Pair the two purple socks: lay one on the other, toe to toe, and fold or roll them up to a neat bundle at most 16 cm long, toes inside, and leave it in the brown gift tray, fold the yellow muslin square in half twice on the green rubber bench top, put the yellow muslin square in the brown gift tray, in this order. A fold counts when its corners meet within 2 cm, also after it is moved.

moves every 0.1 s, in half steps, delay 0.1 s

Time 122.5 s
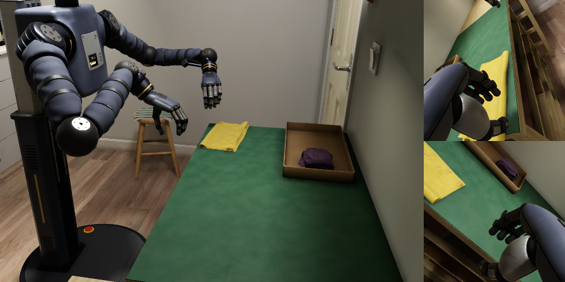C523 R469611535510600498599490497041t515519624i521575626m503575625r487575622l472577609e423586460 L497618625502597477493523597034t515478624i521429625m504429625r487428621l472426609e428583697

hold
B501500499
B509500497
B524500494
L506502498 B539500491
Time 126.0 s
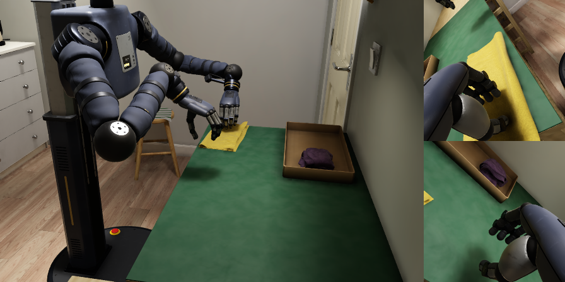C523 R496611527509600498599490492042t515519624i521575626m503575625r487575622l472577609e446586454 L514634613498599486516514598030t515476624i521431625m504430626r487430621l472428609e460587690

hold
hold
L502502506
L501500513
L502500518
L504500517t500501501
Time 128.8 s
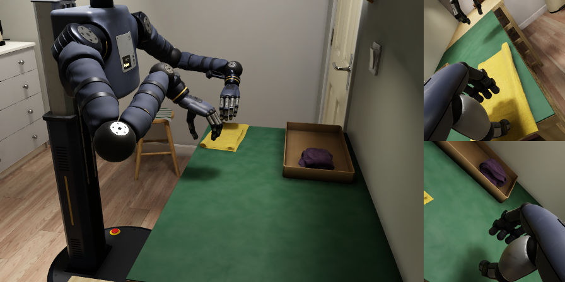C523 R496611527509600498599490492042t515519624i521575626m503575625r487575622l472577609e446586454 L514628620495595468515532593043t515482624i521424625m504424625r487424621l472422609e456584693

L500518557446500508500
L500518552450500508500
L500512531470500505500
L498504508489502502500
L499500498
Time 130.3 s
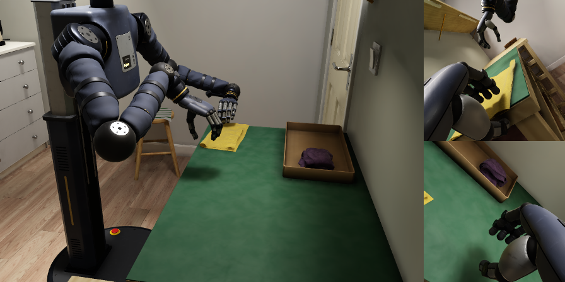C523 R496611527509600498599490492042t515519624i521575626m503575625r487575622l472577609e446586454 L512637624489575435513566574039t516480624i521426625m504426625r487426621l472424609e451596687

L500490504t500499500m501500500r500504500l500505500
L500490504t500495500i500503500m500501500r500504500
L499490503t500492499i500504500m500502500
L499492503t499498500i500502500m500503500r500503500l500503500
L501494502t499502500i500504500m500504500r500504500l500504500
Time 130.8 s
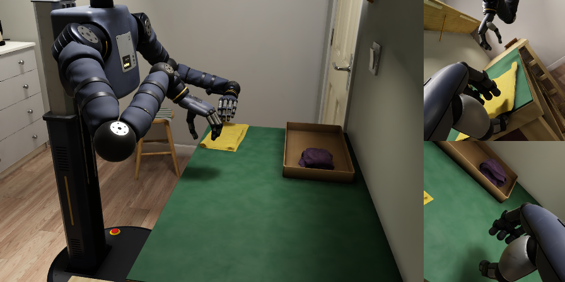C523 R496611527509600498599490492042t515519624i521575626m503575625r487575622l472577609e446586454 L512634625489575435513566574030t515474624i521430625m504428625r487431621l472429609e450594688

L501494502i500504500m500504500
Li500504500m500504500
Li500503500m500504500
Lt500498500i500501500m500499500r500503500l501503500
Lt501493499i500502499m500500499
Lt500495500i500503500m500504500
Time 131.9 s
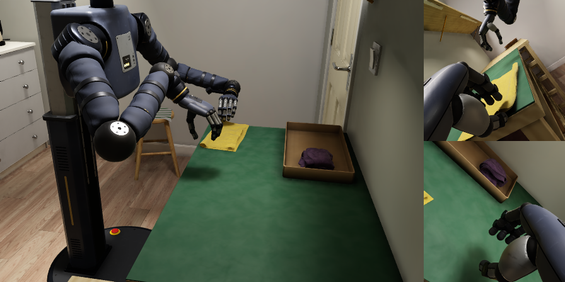C523 R496611527509600498599490492042t515519624i521575626m503575625r487575622l472577609e446586454 L512633625489575435512566574019t515471625i521438625m504436626r487438621l473437609e450594689

Li500505499m500503499l500504500
Lt500493498i500503499m500503499r500502500l500503500
L500500500r500502500
L500502500i500501500
L500504500l500501500
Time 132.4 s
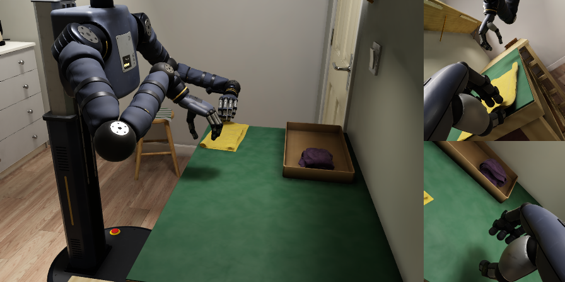C523 R496611527509600498599490492042t515519624i521575626m503575625r487575622l472577609e446586454 L512634626489575435512566574008t515465623i521444624m504441625r487445621l473443609e450594689

L498504501
L498504501i500501500
L500502500m500501500
Lr500501500
Lt501498500l500501500
hold
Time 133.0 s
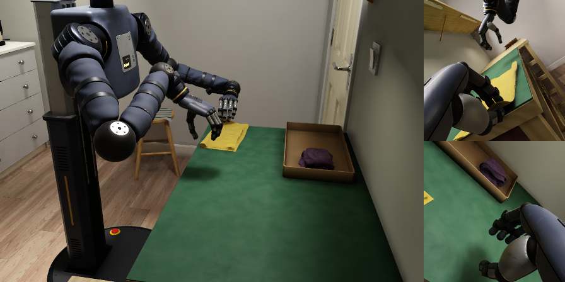C523 R496611527509600498599490492042t515519624i521575626m503575625r487575622l472577609e446586454 L512634626489575435513566574004t515462623i521445624m504442624r487446621l472444609e450594688

Li500501500
Lm500501500r500501500
Ll500501500
L499498498t500498500i500501500
L499496498
Lt500497499m500501500r500501500
Lt501496499i500501500l500501500
Lt501496499i500502500m500502500r500501500
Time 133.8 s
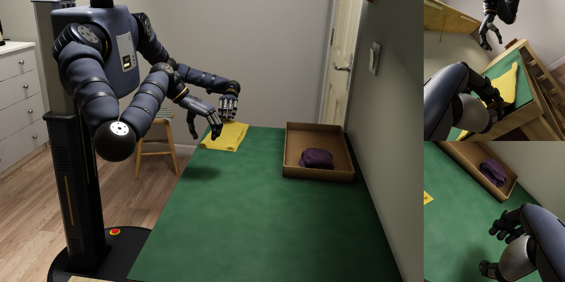C523 R496611527509600498599490492042t515519624i521575626m503575625r487575622l472577609e446586454 L512634626489575435513566574001t515460623i521446625m504443625r487448621l472445609e450594688

Lt501495499i500503499
Lt501494498i499504498m500502499r500501500l500501500
Lt501493498i499505498m500503499
Lr500501500
hold
Ll500501500
Lr500501500
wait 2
L500500507
L500500514
L500500519
L501500516
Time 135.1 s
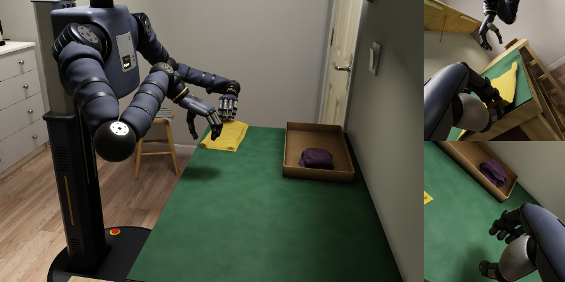C523 R496611527509600498599490492042t515519624i521575626m503575625r487575622l472577609e446586454 L512634628489575435512566574000t515460623i521445625m504444625r487450621l472448609e450594689

L501500509
hold
L500500500
hold
R502500506500498500500t500503500i500497500m501497500r500497500l500497500 Lt501493498
R513502535500490504500t500505500m501499500 L500498496t500496499i500503499m500501500r500498500l500498500
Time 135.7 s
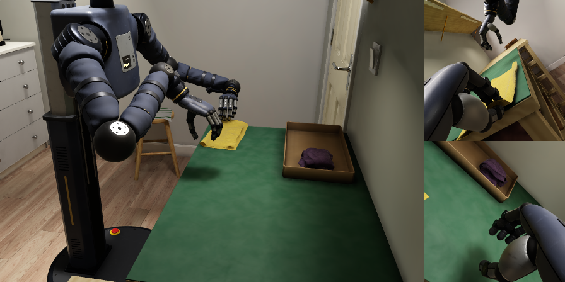C523 R496611527509600498599490493041t515519624i521575626m504575625r487575622l472577609e446586454 L512634630489575435512566574000t515460623i521445625m504444625r487450621l472448609e450593689

R525506565500482507500t500503500i500497500m500497500r500497500l500496500 L502496492t500503500i500498500m500497500r500492500l499494500
R531508578500478507500t500502500m500499500r500497500l500497500 L502498492t500508501i500493500m500494500r500489500l502493500
R529510576502480506500t500506499i500496499m500497500r500496500l500496500 L501502494m500495500l500493500
R526512571502482506500t500504500i500496500m500495500e546506549 L498504494t500509501i500492500m500494500r500492500l500491500
R524512568502484506500t500503500i500496500m500495500r500497500l501497500 L498504494
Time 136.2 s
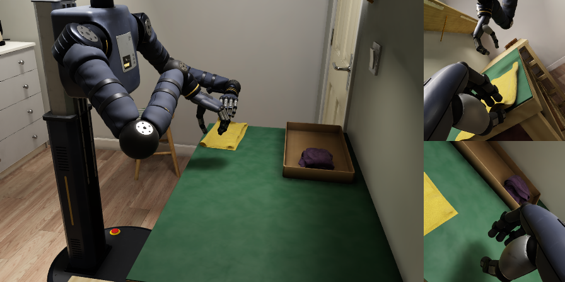C523 R502613544504600499600496509030t515526624i521569625m504571625r487569621l472571609e458589465 L512634628489575435513566574013t515466624i521439625m504439625r487439621l473439609e450594689

R525512565502488503500t500499500i500501500m500499500 L498506494t500506500i500494500m500494500r500494500l500492500
R523516562502492503500t500505499i500498499m500499499l500499500 L500508493
R522516557501496502500t500501500i500499500m500499500 L498510494t500506500i500495500m500495500r500495500l500494500
R519516552500498500500t500505499i500496500m500498500 L498510494m500496500r500496500
R518518550t500505499i500496500m500498500 L498510494t500506500i500495500m500495500r500495500l500495500
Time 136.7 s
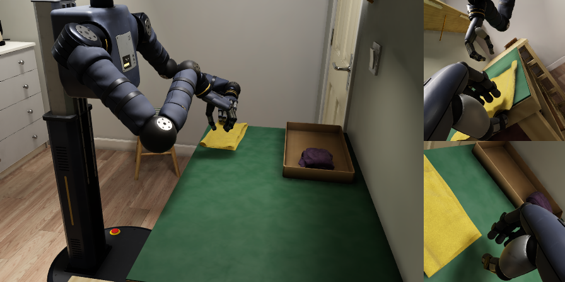C523 R508617561500600500599500517023t515529624i521567625m504567625r487567621l472569609e467592479 L512636626489575435512566574029t515475624i521431625m504431625r487431621l472428609e451595688

R517522549t500498500i500501500m500501500 L500508496m500496500r500496500l500496500
R516524544t500496501i500502500m500500501e515506538 L498508497t500504500i500496500m500496500r500496500l500495500
R515526542 L500506496
R515528538m500499500 L513504494
R511528533 L529500493t500501500e526502488
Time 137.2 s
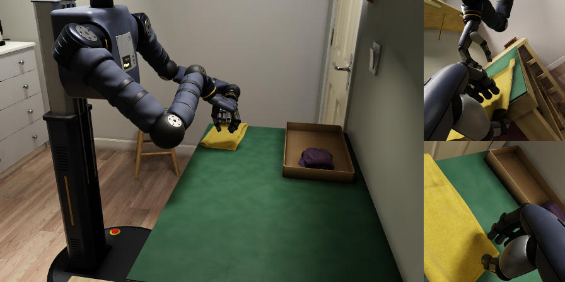C523 R513623573500600500598500517024t515528624i521566625m504567626r487567621l472569609e472594491 L512638625489575435512566574041t515481624i521425625m504425625r487425621l472422609e451596687

R508516521 L533500493e531502485
L533498493
L532498491
L531500492
L518500495
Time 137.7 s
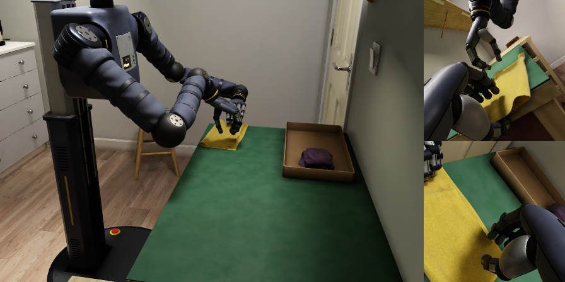C523 R514626577500600500598500517024t515527624i521566625m504566625r487567621l472569609e472595495 L521638623489575435513566574041t515481624i521425625m504425625r487425621l472422609e458598682

hold
R498500501 L500500500
hold
hold
hold
R501518497
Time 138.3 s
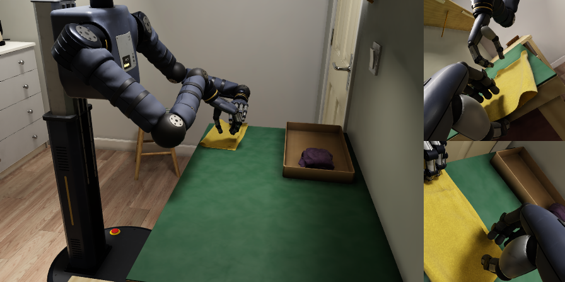C523 R514626577500600500598500517024t515527624i521566625m504566625r487567621l472569609e472595495 L523638623489575435513566574041t515481624i521425625m504425625r487425621l472422609e461598680

R499534498
R499538498
R500530500
R500522500
R500516500
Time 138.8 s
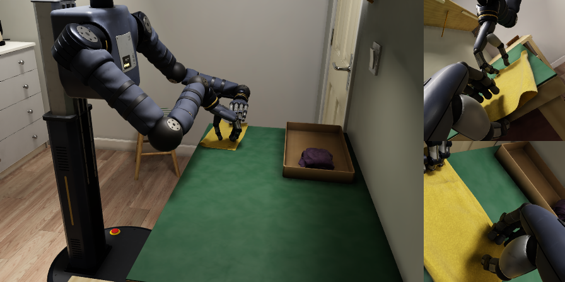C523 R514633577500600500598500517024t515527624i521566625m504566625r487567621l472569609e470598495 L523638623489575435513566574041t515481624i521425625m504425625r487425621l472422609e461598680

R500508500
hold
R500504500m500501500
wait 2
R500504500501500502500
R500504500499500503500
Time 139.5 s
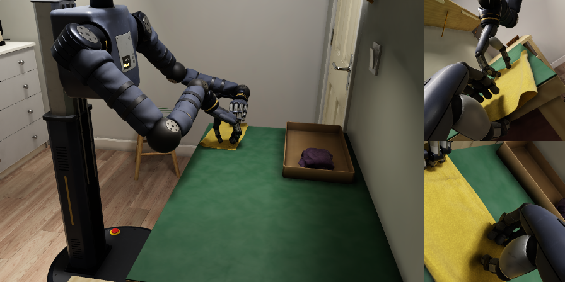C523 R514635577500600500598500517024t515527624i521566625m504566625r487567621l472569609e469599495 L523638623489575435513566574041t515481624i521425625m504425625r487425621l472422609e461598680

Rm500501501
Rt500500501i500500501
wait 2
R500504500
R500504500502500499500i500501500
Rt501500500
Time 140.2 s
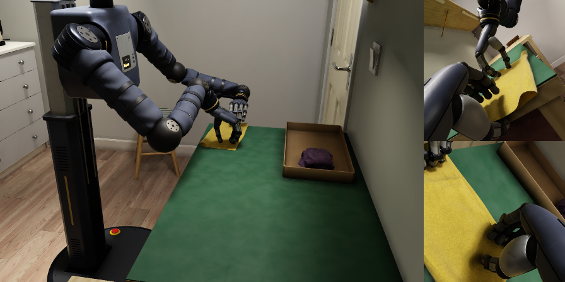C523 R514635577500600500599500517024t515527625i521566626m504566625r487567621l472569609e469599495 L523638623489575435513566574041t515481624i521425625m504425625r487425621l472422609e461598680

hold
Rt501500499
Rm499501500
hold
R500504500498500501500
R499504498499500503500
Rm500501501
hold
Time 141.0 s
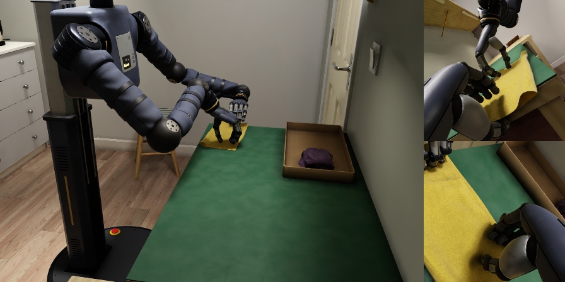C523 R514635577500600500598500517024t515527624i521566625m503566625r487567621l472569609e469599495 L523638623489575435513566574041t515481624i521425625m504425625r487425621l472422609e461598680

Rm501501501
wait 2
R498504494
R498504489
R498504485m500501500
R498504482i500500499e499494484
R499504487498500501500
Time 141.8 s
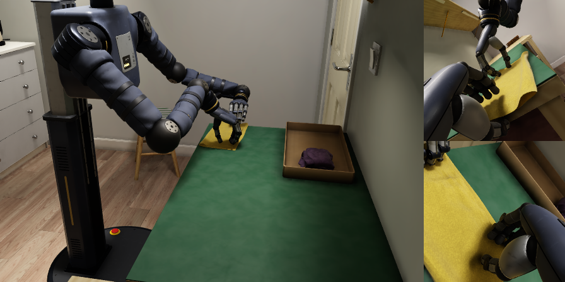C523 R514635576500600501598500518024t515527624i521567626m504567625r487567621l472569609e468599493 L523638623489575435513566574041t515481624i521425625m504425625r487425621l472422609e461598680

hold
Rt500502500i500499500r500495500l500495500
Rt500506499i500497500m500499500
R499500498t500507499i500496500m500498500
R499480498t500506499r500498500l500498500
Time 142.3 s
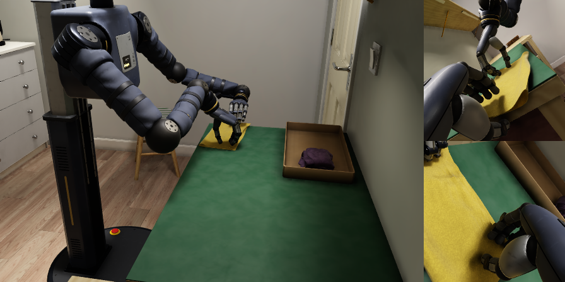C523 R514635574500600500598500518022t516529624i521566625m504567625r487563622l472565609e469598492 L523638623489575435513566574041t515481624i521425625m504425625r487425621l472422609e461598680

R499458498t499495501i500502501m499501501r500504500l500504500
R500448500r500505500
R500460500m500501500
R500480500i500501500
hold
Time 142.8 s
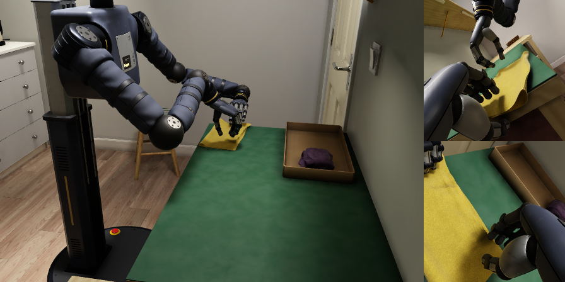C523 R514626574499600500598501518023t515528624i521566626m504566626r487567621l472568609e471595492 L523638623489575435513566574041t515481624i521425625m504425625r487425621l472422609e461598680

R500500500
R496496490t500495500i500505500m500505500r500505500l500506500
R484486460500502496500t500491500i500509500m500509500r500509500l500510500
R475476431500502493500
R469472418502502492500
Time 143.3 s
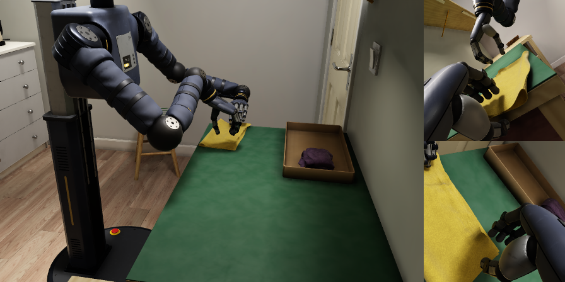C523 R512623568501600500599499517037t514521624i521573626m504573625r487574622l472576609e470595489 L523638623489575435512566574041t515481624i521425625m504425625r487425621l472422609e461598680

R469472418502502492500
R470472419500504493500e460480421
R471472421501504494500e458474423
R471472421501502494500e451472422
R470472419500502493500e442470423
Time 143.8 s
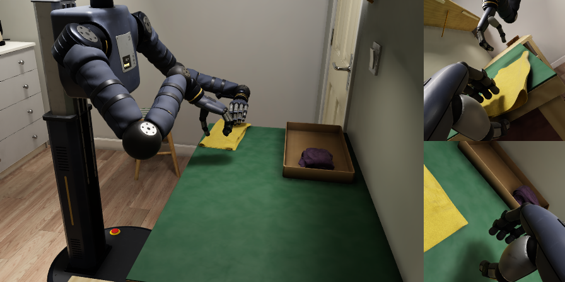C523 R504616547509600502599491514042t514519624i521575626m504575625r487576622l472578609e459591468 L523638623489575435513566574041t515481624i521425625m504425625r487425621l472422609e461598680

R470472419500504493500e436464425
R473476432500502493500
R485486462
hold
hold
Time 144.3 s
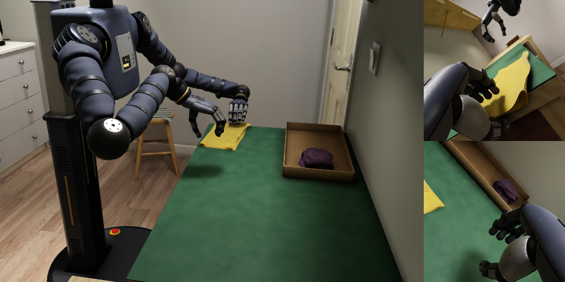C523 R498610530514599502598486513042t514519624i521575626m504575625r487576622l472578609e444583450 L523638623489575435513566574041t515481624i521425625m504425625r487425621l472422609e461598680

hold
hold
L503502498
L508506497
L506510498
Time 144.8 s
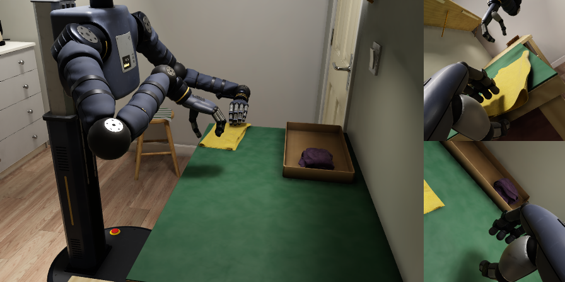C523 R498610531514599501598486513042t514519624i521575626m504575625r487576622l472578609e444583451 L523638623489575435513566574041t515481624i521425625m504425625r487425621l472422609e461598680

L503510501
L497506502
L491500501
L489498502
L489500502
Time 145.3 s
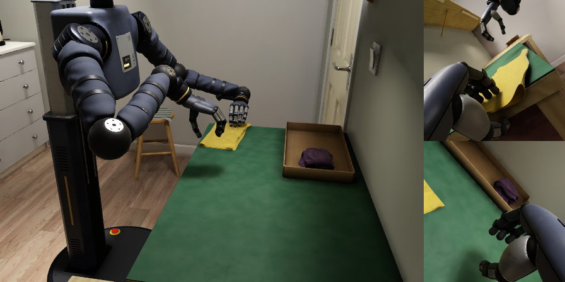C523 R498610531514599501598486513042t514519624i521575626m504575625r487576622l472578609e444583451 L523640623489575435513566574041t515481624i521425625m504425625r487425621l472422609e461599679

L490500504
L492500503
L494500502
hold
hold
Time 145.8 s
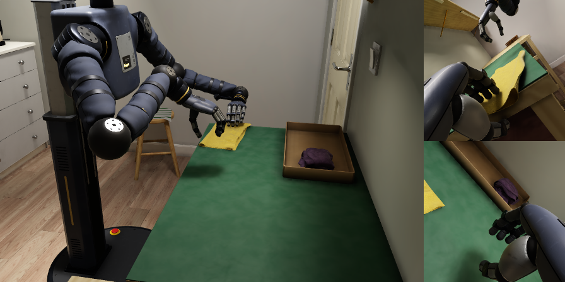C523 R498610531514599501598486513042t514519624i521575626m504575625r487576622l472578609e444583451 L521640624489575435513566574041t515481624i521425625m504425625r487425621l472422609e459599681

hold
L500502500
L500504500
L496504500
L492502503
L489502502i501500501
L489502502m500501501
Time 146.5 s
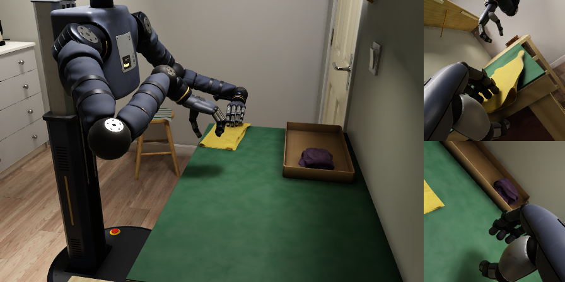C523 R498610531514599501598486513042t514519624i521575626m504575625r487576622l472578609e444583451 L520640624489575435513566574042t515481624i521425625m504424625r487425621l472422609e458599681

L488502503
L488502503i500501500
Lm501502500
L496502500
Lm501502499
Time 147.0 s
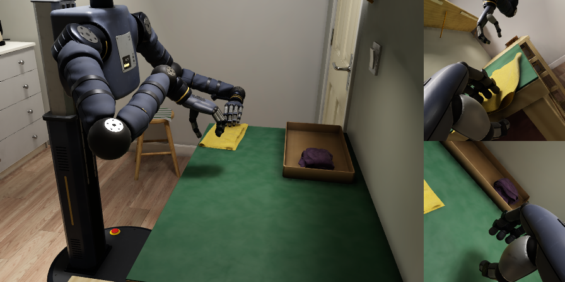C523 R498610531514599501598486513042t514519624i521575626m504575625r487576622l472578609e444583451 L518640624489575435512566574043t515481624i521424626m504423626r487425621l472422609e456598682

Li500502499
L498500501m500503499
L498492501
L501484502i500501500
L507484500500502500500m499500500
L512488497500506500500i500499500m500499500
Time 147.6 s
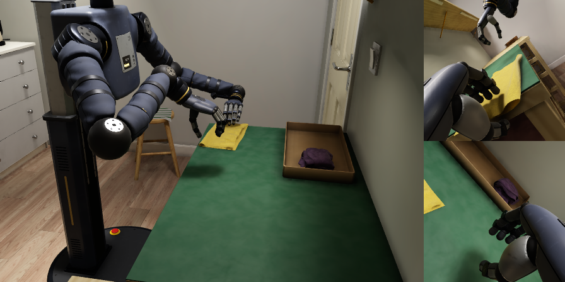C523 R498610531514599501598486513042t514519624i521575626m504575625r487576622l472578609e444583451 L518638625489575435513566574041t515481624i521426625m504426625r487425621l472422609e456598683

L522494493502510499500
L531496492502514499500t500498500i500502500m500502500r500502500l500503500
L522496498t500496500i500502500m500501500
L508494502501504502500t500498500m500502500r500503500
L500492504t500501500i500499500m500499500r500504500l501504500
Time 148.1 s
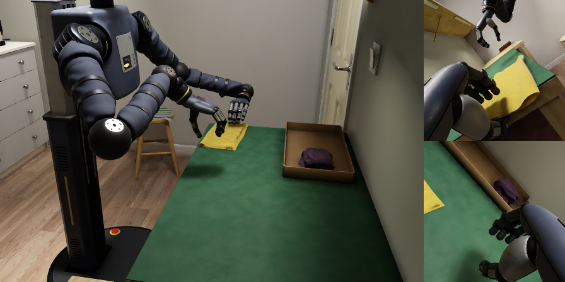C523 R499610531514599501598486513042t514519624i521575626m504575625r487576622l472578609e444583451 L523637624484576437519566573037t515479624i521427625m504427625r487426621l472424609e464598679

L500490504t500496500i500502500m500501500r500505500l501505500
L500492504t500498500m500503500r500503500l500503500
L501492502t500496500i500508500m500504500r500505500l500505500
L501492502t500496500i500503500m500504500
L499492503t500492500i500504500m500504500r500505500l500505500
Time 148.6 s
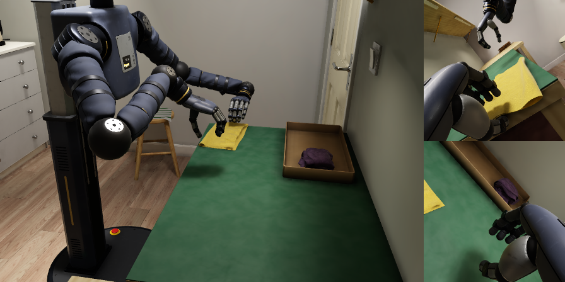C523 R498610531514599501598486513042t514519624i521575626m504575625r487576622l472578609e444583451 L523635624483576437519565573030t515476624i521432625m504430625r487433621l472431609e464597679

L499494503t500496500i500504500m500504500r500504500l500504500
L501498502t500496500i500508500m500504500r500505500l500505500
L501498502t500497500i500504500m500504500r500504500l500504500
L501500502t500496500i500504500m500504500r500505500l500505500
L499502503t500496500i500504500m500504500r500504500l500504500
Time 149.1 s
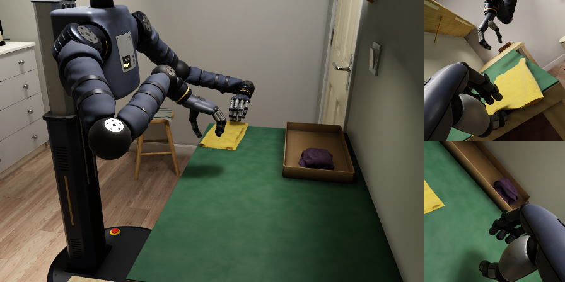C523 R498610531514599501598486513042t514519624i521575626m504575625r487576622l472578609e444583451 L523634625483576437519565573017t515469624i521438625m504436625r487440622l472438609e464596680

L499502503t500496500m500504500r500505500l500505500
L501502502t500496500i500504500m500504500r500505500l500505500
L501502502t500496500i500504500m500504500r500505500l500506500
L501502502t500496500i500504500m500505500r500505500l500506500
Lt500496500i500505500m500505500r500505500l500506500
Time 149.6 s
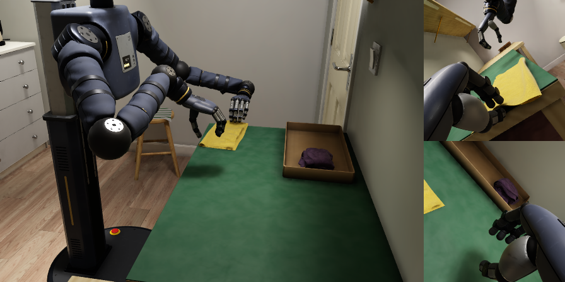C523 R498610531514599501598486513042t514519624i521575626m504575625r487576622l472578609e444583451 L523634626483576437519565573004t515463624i521445625m504443625r487448622l472446609e465596679

Lt500496500i500505500m500505500r500505500
Lt500495500i500505500m500505500
Lt500493500i500507499m500506500
Lt499496499m500506499
Lt500491497i499506498m500503498
